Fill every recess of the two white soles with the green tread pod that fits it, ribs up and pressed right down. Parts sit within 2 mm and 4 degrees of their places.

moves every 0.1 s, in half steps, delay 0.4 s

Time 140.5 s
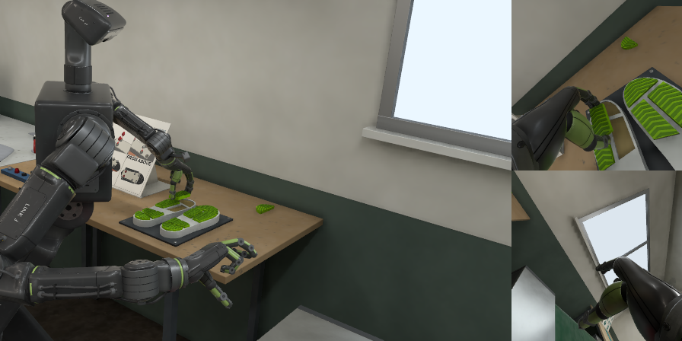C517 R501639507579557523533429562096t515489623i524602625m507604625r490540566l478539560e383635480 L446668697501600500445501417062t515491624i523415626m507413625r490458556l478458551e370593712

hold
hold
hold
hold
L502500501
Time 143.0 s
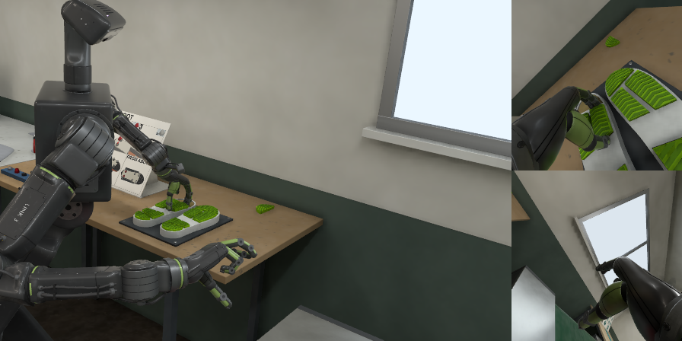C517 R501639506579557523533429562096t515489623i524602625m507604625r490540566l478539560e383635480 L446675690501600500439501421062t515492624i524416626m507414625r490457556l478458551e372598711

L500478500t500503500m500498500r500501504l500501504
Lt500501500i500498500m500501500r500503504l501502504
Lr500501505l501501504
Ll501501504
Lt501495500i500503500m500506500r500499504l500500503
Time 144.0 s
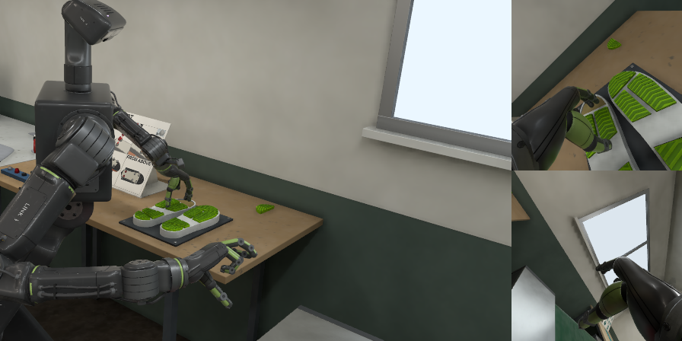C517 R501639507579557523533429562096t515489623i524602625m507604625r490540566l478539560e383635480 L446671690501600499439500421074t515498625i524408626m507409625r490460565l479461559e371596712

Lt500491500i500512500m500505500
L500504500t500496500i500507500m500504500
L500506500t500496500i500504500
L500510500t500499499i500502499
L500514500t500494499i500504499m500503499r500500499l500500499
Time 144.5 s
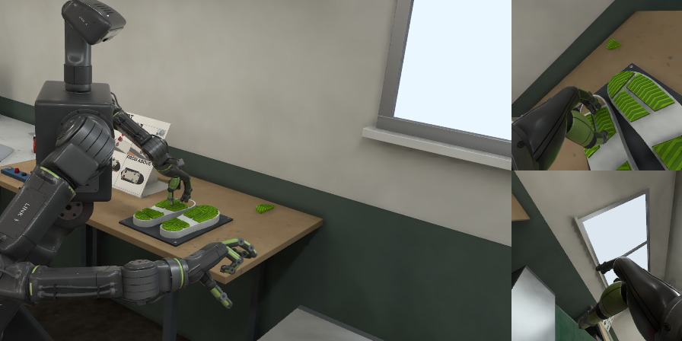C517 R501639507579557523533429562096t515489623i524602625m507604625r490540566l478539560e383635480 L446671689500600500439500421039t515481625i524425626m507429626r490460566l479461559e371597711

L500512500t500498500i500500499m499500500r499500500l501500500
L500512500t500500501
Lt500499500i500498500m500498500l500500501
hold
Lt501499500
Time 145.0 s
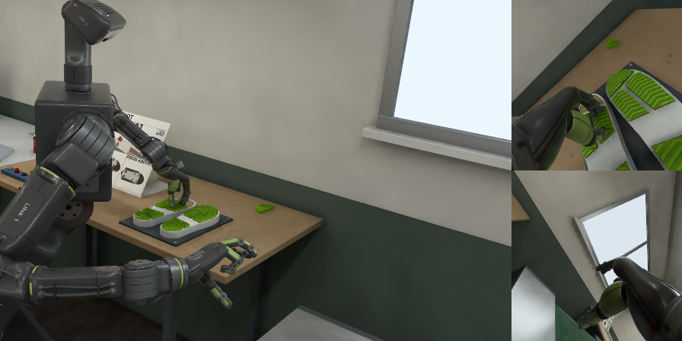C517 R501639507579557523533429562096t515489623i524602625m507604625r490540566l478539560e383635480 L446673689501600500439500421027t515476624i524434625m507433625r490460566l479461559e372598711

hold
L500510503t502507501i500493501m500492501
L500494503t502521500i500481500m500482500
L509478505t503535499i501467499m500463498
L538472516500498500500t501533498i500470499m500467499
L569474529t499518498i499484499m500481499
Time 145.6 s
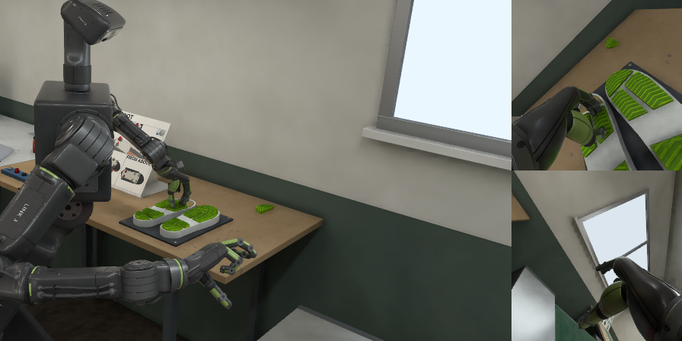C517 R501639506579557523533429562096t515489623i524602625m507604625r490540566l478539560e383635480 L446673689501600500439500421027t514474624i524432625m506432625r490460566l478461560e372598711

L596478541500498500500t498505499i499497500m500496500
L611482548500496500500i500499500m500501501
L609486547
L604488544501498498500
L599492543501498498500e578530481
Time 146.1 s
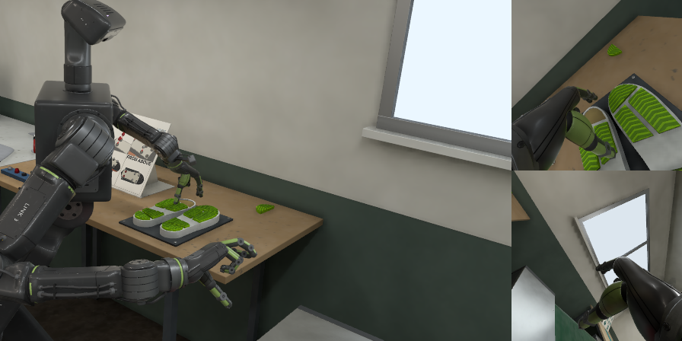C517 R501639507579557523533429562096t515489623i524602625m507604625r490540566l478539560e383635480 L457667694500600500440500420096t516512623i523397625m506394625r490460566l478461560e375600711

L598496542501496498500e583522478
L598502542e585520472
L599508543501498498500e589516467
L598512542501496498500e590508463
L595514542
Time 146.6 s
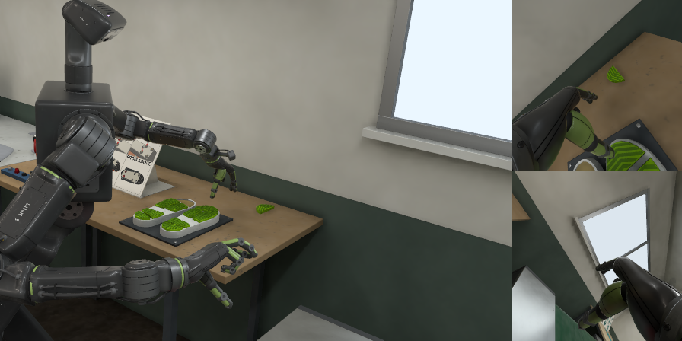C517 R501639507579557523533429562096t515489623i524602625m507604625r490540566l478539560e383635480 L486665706499600499442499418096t515511623i524395625m506395626r490460566l478461560e395613707

R498498499 L582514536504498498500
L562512528
L540508520503498497500
L524504515
L509502508
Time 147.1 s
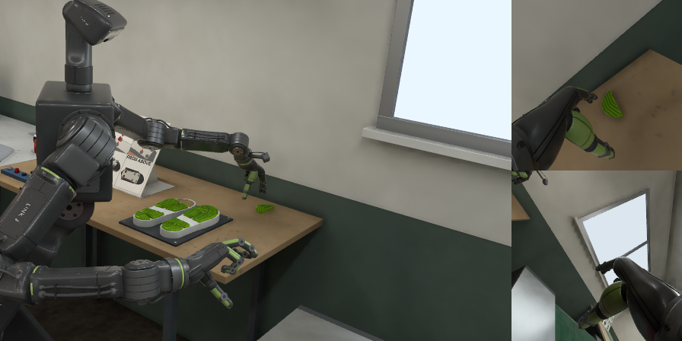C517 R501639507579557523533429562096t515489623i524602625m507604625r490540566l478539560e383635480 L513668717499600499444498417096t515511623i524395625m506395626r490460566l478461560e420616696

hold
L499498502
hold
hold
hold
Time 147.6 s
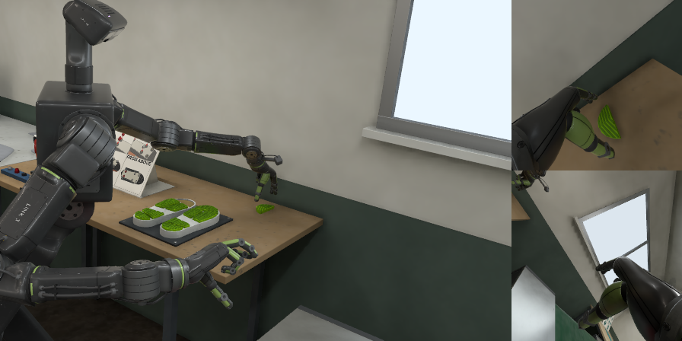C517 R501639506579557523533429562096t515489623i524602625m507604625r490540566l478539560e383635480 L522670721500600500445500416096t515511623i524395625m506395626r490460566l478461560e432614689

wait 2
L496496499
L494496498
hold
L497498500
hold
L500502500
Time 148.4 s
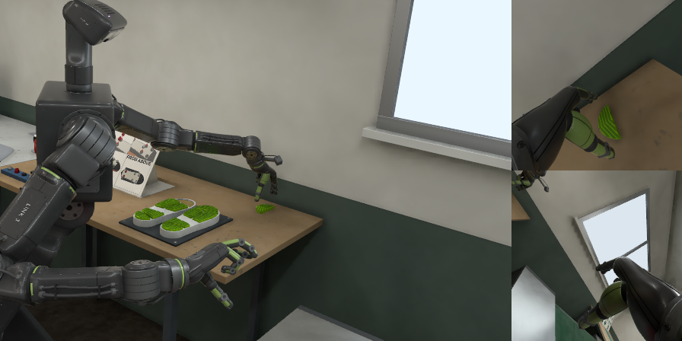C517 R501639506579557523533429562096t515489623i524602625m507604625r490540566l478539560e383635480 L522670721500600500445500416096t515511623i524395625m506395626r490460566l478461560e432615689

L503520500500498500500
L504540501
L502548501500498500500
L500546500
L499534502
L497518500
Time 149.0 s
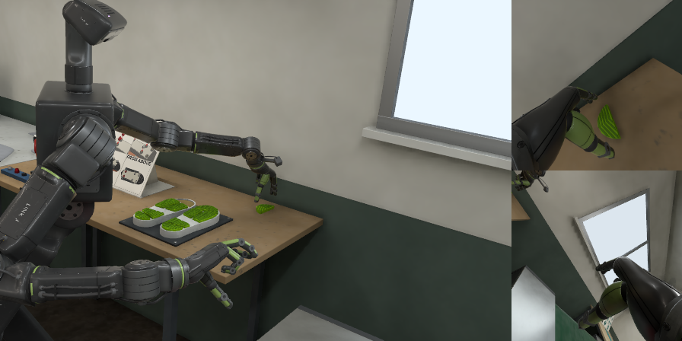C517 R501639507579557523533429562096t515489623i524602625m507604625r490540566l478539560e383635480 L522672721500600500446500416096t515511623i524395625m506395626r490460566l478461560e433615688

L497506500
hold
L498502499m500501500
hold
Lt500491502i500505501m500506500
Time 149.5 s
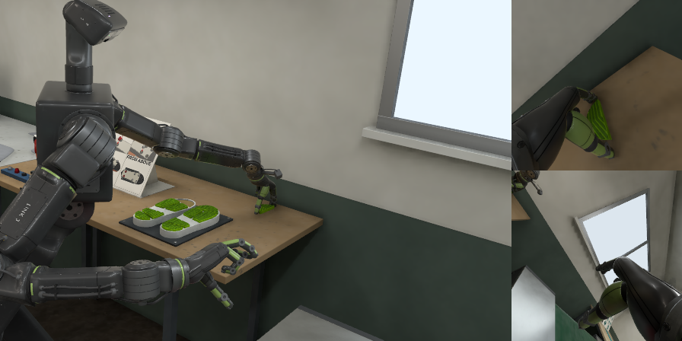C517 R501639506579557523533429562096t515489623i524602625m507604625r490540566l478539560e383635480 L523683721500600500446500416096t515511623i524395625m506395625r490460566l478461560e436618683

L498498499t500484501i500512500m500512500
L498494499i500512500m500513500
L497494500t500495500i500510500m500513501
L497494500t501498501i500501501m500499500
Lt501491501i499504501m500499500r500500497l501499498
L497490500t501481501i499506501m500502500
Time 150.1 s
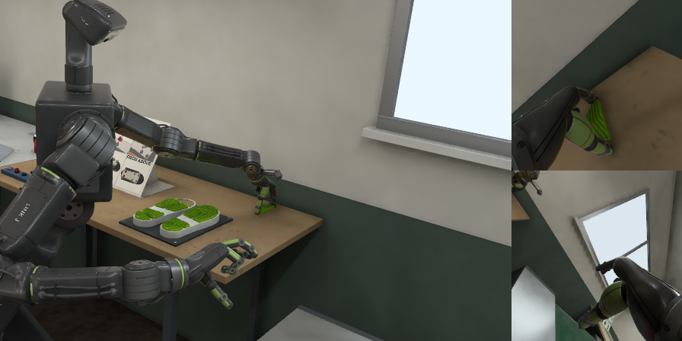C517 R501639506579557523533429562096t515489623i524602625m507604625r490540566l478539560e383635480 L523683721500600500446500416087t515503625i524402626m506399625r490460566l478461560e436618683

L497474500i499509501m500505500l501500497
L498456499t501483500i499513501m500508500r500500497l501500498
L499444502i499514501l501500498
L497442500t501483500r500500497l500500498
L497462500r500500497l500500498e496482515
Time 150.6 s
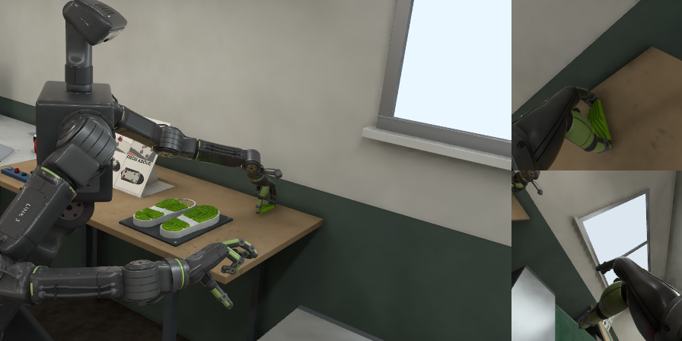C517 R501639506579557523533429562096t515489623i524602625m507604625r490540566l478539560e383635480 L523682721500600500446500416078t515498625i524403625m506406625r490460564l479460558e436618684

Li499512501l500500498
Lr500499497l500499498
L498498499
L496496499500502500500r500499498l500499498
L477492496500514500500
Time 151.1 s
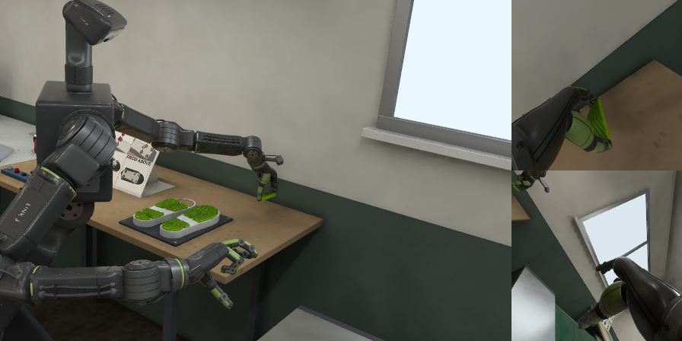C517 R501639506579557523533429562096t515489623i524602625m507604625r490540566l478539560e383635480 L523670721500600500447500416076t515498625i524404625m506408626r490460560l479460555e433614688

L455490491500528500500
L431484487500544500500r500499499l500499499
L413482480500556500500
L400482477498564499500
L392484473498570499500
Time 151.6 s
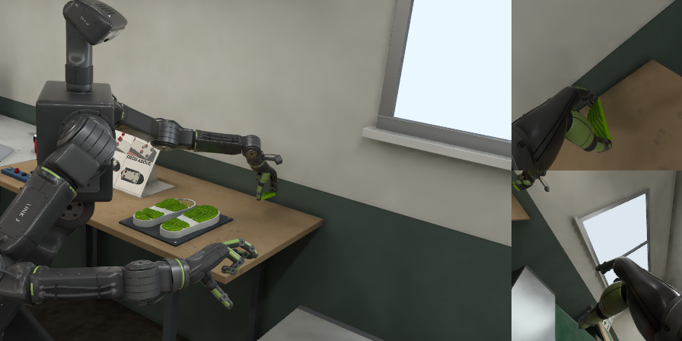C517 R501639506579557523533429562096t515489623i524602625m507604625r490540566l478539560e383635480 L521669720500600500443500418076t515498625i524404625m506408626r490459557l478459552e430614691

L390486473500574500500
L391492472499574502500
L392500473499572502500
L392506473497570500500
L398510475497568500500
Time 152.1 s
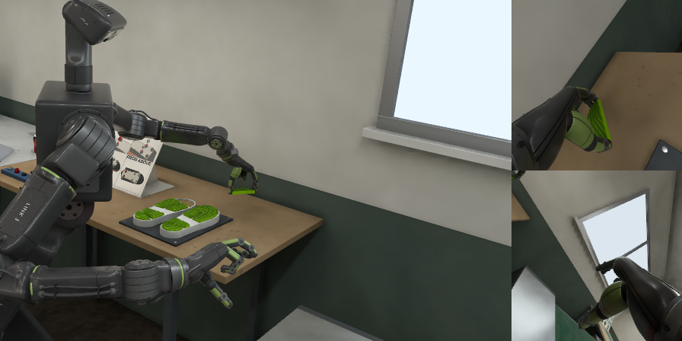C517 R501639507579557523533429562096t515489623i524602625m507604625r490540566l478539560e383635480 L497666716500600501409501459076t514498625i524404625m506408626r490458556l478458551e398611707

L403514477498566499500
L414514478498560499500
L427512481500550500500
L448510488500536500500
L465506492499524502500
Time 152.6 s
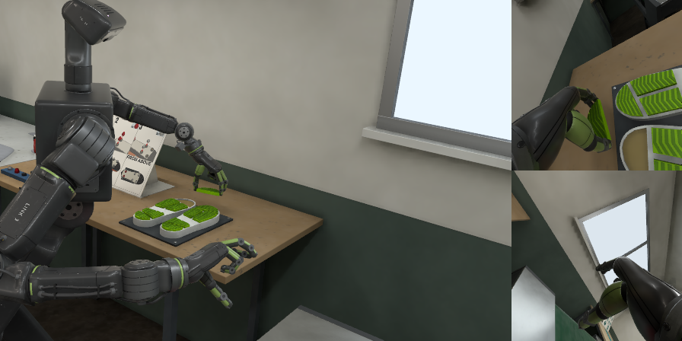C517 R501639507579557523533429562096t515489623i524602625m507604625r490540566l478539560e383635480 L467666709500600501403500525076t514498625i524404625m506408626r490458556l478458551e374594712

L483504496499514502500
hold
L498500499
hold
L501498498
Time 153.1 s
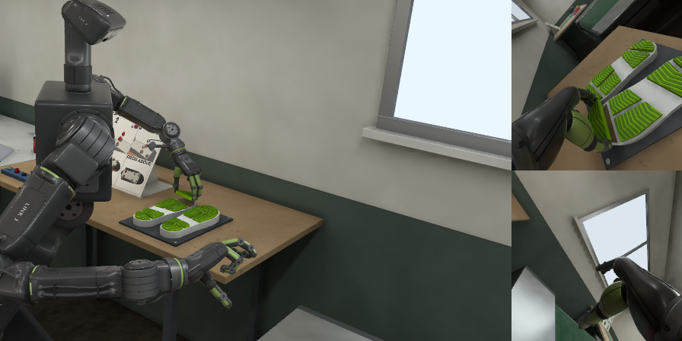C517 R501639507579557523533429562096t515489623i524602625m507604625r490540566l478539560e383635480 L449669705501600500422500562076t514498625i524404625m506408626r490458556l478458551e368585712

hold
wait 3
L503500500
hold
hold
L497510500499500502500
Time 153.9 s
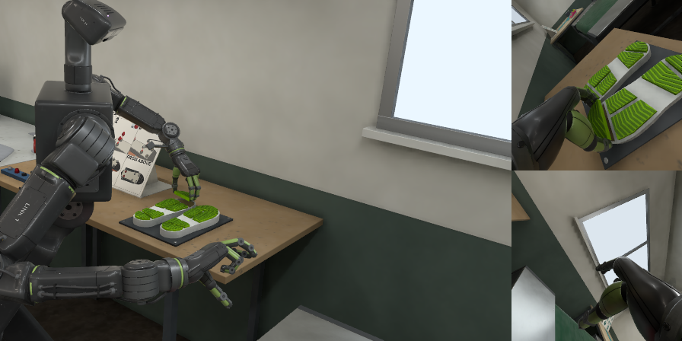C517 R501639507579557523533429562096t515489623i524602625m507604625r490540566l478539560e383635480 L448670704500600500423500564076t514498625i524404625m506408626r490458556l478458551e368585712

L494520501499500504500
L499518502
L506512502
L508508499
L507508498
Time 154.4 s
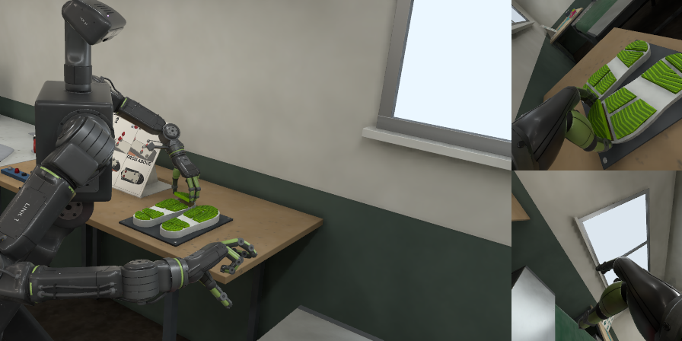C517 R501639507579557523533429562096t515489623i524602625m507604625r490540566l478539560e383635480 L448672705499600499423500564076t514498625i524404625m506408626r490458556l478458551e368586712

L504506501
L502506501
hold
hold
L500504500t502486500i499510501m500504500r500499500
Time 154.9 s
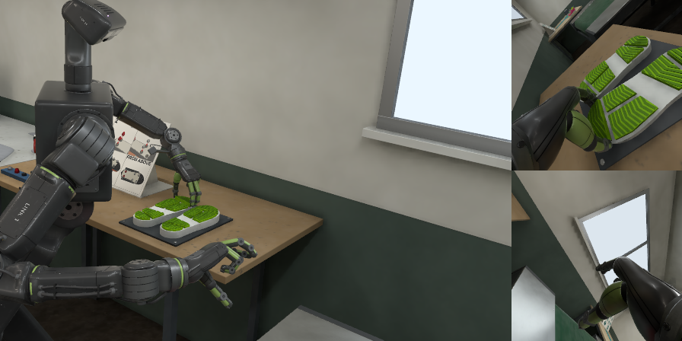C517 R501639507579557523533429562096t515489623i524602625m507604625r490540566l478539560e383635480 L449675705499600499423499564076t515498625i524404625m506409625r490458556l478458551e369590712

L500502500t500495500i500503500m500501500
Lt500501500i500499500m500499500r500501500
L500496500t500503500i500496500m500497500r500501500
L500484500t500504500i500495500m500494500
L501472498t500505500m500493500r500500503l501502504
L498476499t500503500i499500500r500501504l500501503
Li500502500r500501507l501502505
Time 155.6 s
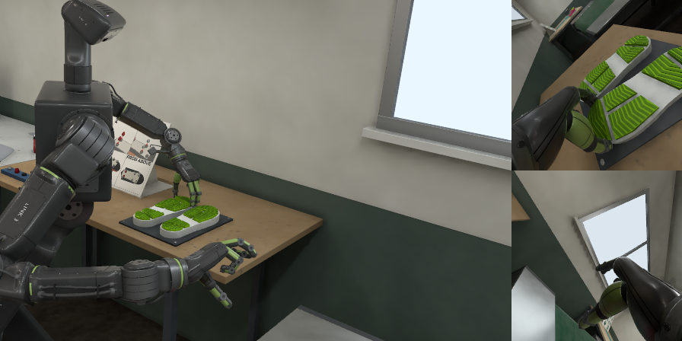C517 R501639507579557523533429562096t515489623i524602625m507604625r490540566l478539560e383635480 L449675705499600499423500564078t515500624i524404625m507409625r490458556l478458551e369590712

L501498498l500500503
Lr500500504l500500503
Lt500494500i500507500m500507500r500500503l501501504
Lt500488500i500514500m500513500l501501503
L501498498501500498500t500488500i500513500m500513500
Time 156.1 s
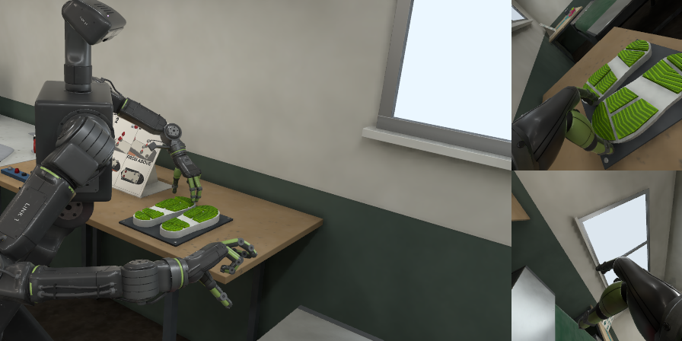C517 R501639507579557523533429562096t515489623i524602625m507604625r490540566l478539560e383635480 L449671705498600500423499564089t515505624i524400625m507401625r490459561l478460555e369587712

L504498498t500489500i500513500m500512500
L504500498500500497500t500489500i500513500m500512500
Lt500489500i500513500m500512500
L501502498t500490500i500512500m500512500
L501504498t500490500i500504500m500506500
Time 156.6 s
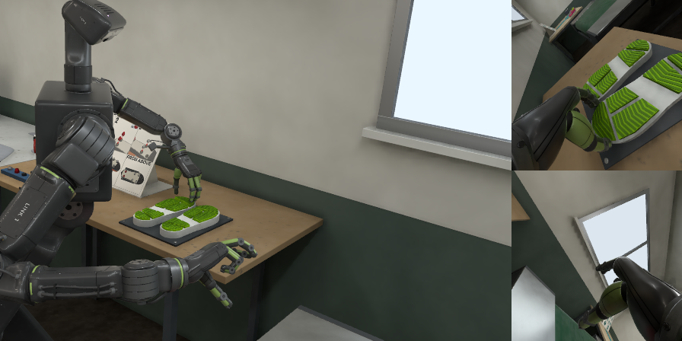C517 R501639507579557523533429562096t515489623i524602625m507604625r490540566l478539560e383635480 L449671705499600500423499564067t515495624i524414625m507412625r490460566l479461560e369588712

L501506498t500492500i500504500m500505500
L501510498t500497500m500503500
L501514498i499500500m500501500
L502512501t501494498i499503499m500503499r500500499l500500499
L502514504t501488497i499505499m500505498r500500497l500500497
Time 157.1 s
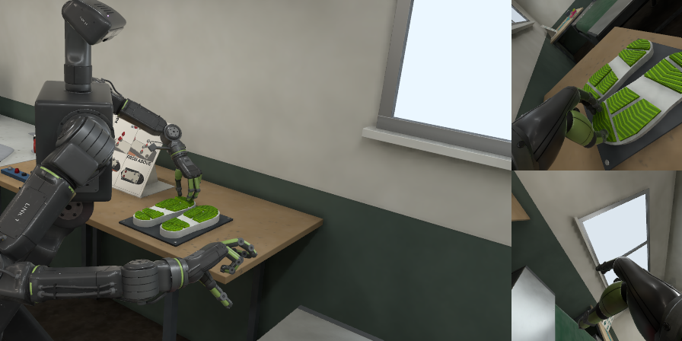C517 R501639507579557523533429562096t515489623i524602625m507604625r490540566l478539560e383635480 L450672705500600500423500564034t515479625i524431625m507429625r490460566l479461560e369588712

Lt501483496i499508499m499507498l501500497
Lm499506498r500500497
Lt500490498m500503500r500500497l501499498
Lt499511503i501492502m501494502r500500502l500500502
L497506503t499518504i502484503m501489503r500500502l500500502
